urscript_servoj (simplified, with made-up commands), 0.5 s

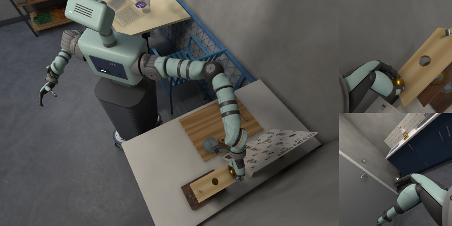R joints -46 36 17 139 67 -17 82, 297 -334 197, 67 73 -10, 69 -67 -28, 81, tips 13 -10 103, 18 89 104, 3 90 105. L joints 2 114 -19 70 120 -54 39, 389 723 302, -2 -1 -100, -73 -69 2, 17, tips 15 -26 103, 20 -56 105, 5 -57 104. Torso joints 291. Base. Camera 628 492 1115, -46 -13 -88, -31 95 3
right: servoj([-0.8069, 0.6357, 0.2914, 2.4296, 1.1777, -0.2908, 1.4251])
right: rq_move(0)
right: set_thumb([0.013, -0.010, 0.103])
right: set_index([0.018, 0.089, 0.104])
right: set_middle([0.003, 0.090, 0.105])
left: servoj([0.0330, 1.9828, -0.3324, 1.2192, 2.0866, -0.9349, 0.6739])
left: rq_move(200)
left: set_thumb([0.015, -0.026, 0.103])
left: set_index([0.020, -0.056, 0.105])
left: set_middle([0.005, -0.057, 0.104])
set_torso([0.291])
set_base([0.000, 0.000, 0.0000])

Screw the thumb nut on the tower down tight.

left: servoj([0.3570, 1.7451, -0.3559, 0.8436, 2.5337, -1.3132, -0.3476])
left: rq_move(240)
left: set_thumb([0.015, -0.027, 0.103])
left: set_index([0.020, -0.055, 0.104])
left: set_middle([0.005, -0.056, 0.104])
